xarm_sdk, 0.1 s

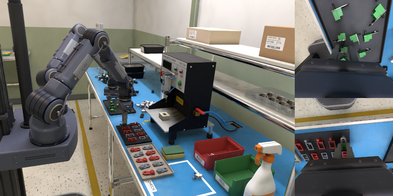R 440 57 48, 0 0 -100, -2 100 0, 15. L 431 353 29, 0 0 -100, 95 -31 0, 30. Base. Camera 139 -1120 622, 32 88 -34, 94 -33 5
right.set_servo_cartesian([439.5, 57.3, 48.0, 179.9, 0.1, -179.0])
right.set_gripper_position(116)
left.set_servo_cartesian([431.2, 352.9, 28.8, -179.8, -0.1, 71.8])
left.set_gripper_position(234)
base.move(0.0, 0.0, 0.0)

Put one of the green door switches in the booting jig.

right.set_servo_cartesian([439.6, 57.5, 39.3, 179.9, 0.2, -179.0])
right.set_gripper_position(0)
left.set_servo_cartesian([431.8, 352.3, 21.7, -179.9, -0.2, 71.8])
left.set_gripper_position(238)
